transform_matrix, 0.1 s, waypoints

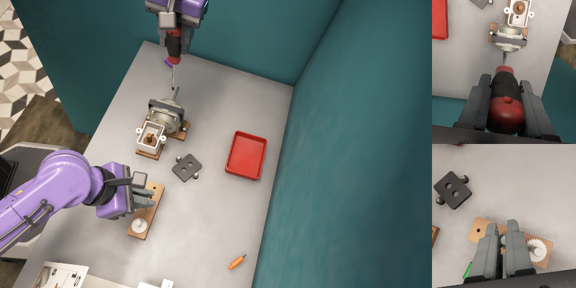R 570 -192 92, 55 15 -82, 27 -96 0, 11. L 597 55 306, -1 1 -100, -97 24 1, 32. Camera 640 -404 788, 9 46 -88, 99 6 13
right matrix: 0.789 0.271 0.552 0.570 0.222 -0.963 0.155 -0.192 0.573 0.000 -0.820 0.092; gripper: 0.011
left matrix: -0.243 -0.970 -0.007 0.597 -0.970 0.242 0.012 0.055 -0.009 0.010 -1.000 0.306; gripper: 0.032

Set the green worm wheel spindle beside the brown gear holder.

right matrix: 0.789 0.271 0.551 0.569 0.222 -0.963 0.155 -0.192 0.573 0.000 -0.820 0.083; gripper: 0.000
left matrix: -0.246 -0.969 -0.009 0.597 -0.969 0.246 0.011 0.055 -0.009 0.011 -1.000 0.306; gripper: 0.000
